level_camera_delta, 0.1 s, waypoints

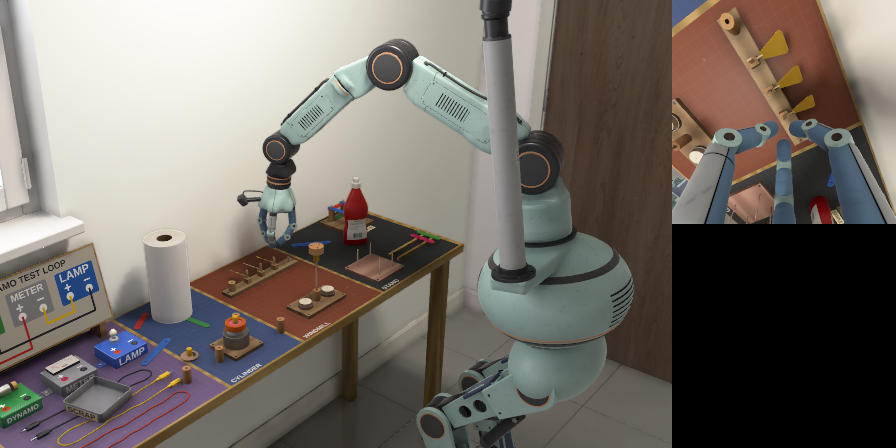R -154 928 1899, -10 100 -2, 16 3 99, 15, tips 0 -16 147, 14 8 146, -13 8 147. Camera 1021, 0 42 91, 100 0 0

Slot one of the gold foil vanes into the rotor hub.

R497513504502501495501t500500500i500500500m499500500
